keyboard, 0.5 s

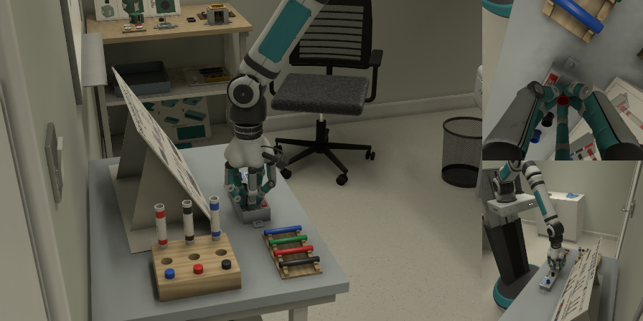R 1 666 1173, 0 100 0, -98 0 19, 17, tips 0 -14 147, 14 -4 147, 10 14 147, -11 15 147, -15 -5 147. Base. Camera 714, -1 44 90, 100 3 0

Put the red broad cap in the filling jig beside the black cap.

> a1 r7 z13 thumb 0 -8 1 index 8 -3 0 middle 5 7 0 ring -5 7 0 little -7 -2 0
